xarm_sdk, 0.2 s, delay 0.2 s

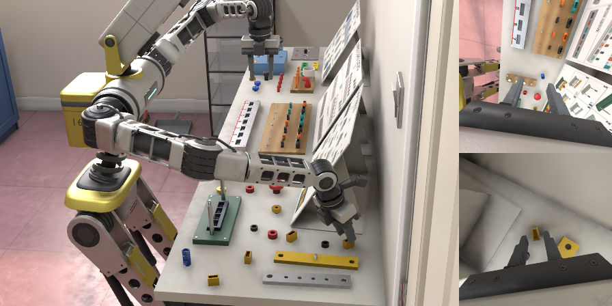R 649 -189 44, 28 24 -93, 65 -76 0, 32. L 372 291 289, 0 0 -100, 100 2 0, 47. Base. Camera 667 -1606 986, -19 87 -45, 98 19 -5
right.set_servo_cartesian([649.3, -189.5, 44.0, 180.0, -21.8, 40.9])
right.set_gripper_position(244)
left.set_servo_cartesian([372.1, 290.8, 288.5, 180.0, -0.2, 91.0])
left.set_gripper_position(362)
base.move(0.0, 0.0, 0.0)

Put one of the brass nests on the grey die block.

right.set_servo_cartesian([654.1, -185.7, 28.4, 179.7, -22.0, 41.3])
left.set_servo_cartesian([372.1, 291.0, 288.4, 180.0, -0.1, 91.0])
base.move(-0.3, 0.0, 0.0)
